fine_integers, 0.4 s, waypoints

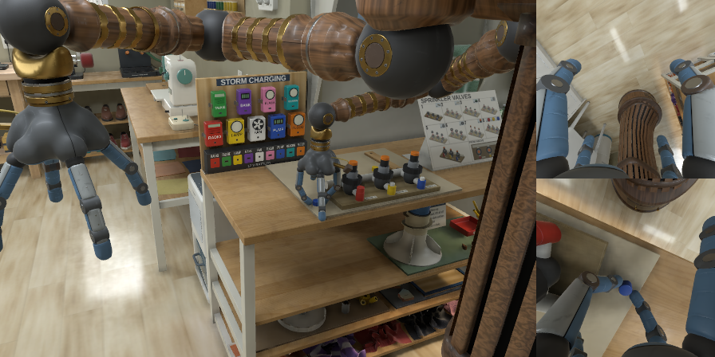R 558 -143 28, 0 0 -100, 67 74 0, 25, tips 0 -21 179, 146 0 157, 0 23 179, -146 0 158. L 375 625 326, 0 0 -100, 100 -1 0, 195, tips 0 110 179, 110 0 179, 0 -110 179, -110 0 179. Camera -231 768 639, 68 -60 -41, -66 -75 0
55753,-14275,2838,11219,29334,-56,2489,0,-2099,17894,14633,19,15724,25,2349,17911,-14551,-3,15809,37518,62514,32641,-22335,-22053,63,19540,0,10971,17885,10981,0,17880,-1,-10982,17879,-10983,0,17879

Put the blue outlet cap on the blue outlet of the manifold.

55723,-14363,2618,11138,29329,-45,702,0,-1521,17650,14333,19,15924,32,1641,17567,-14547,-4,15825,37563,62519,32628,-22329,-22046,60,19540,0,10971,17885,10981,0,17880,-1,-10982,17879,-10983,0,17879
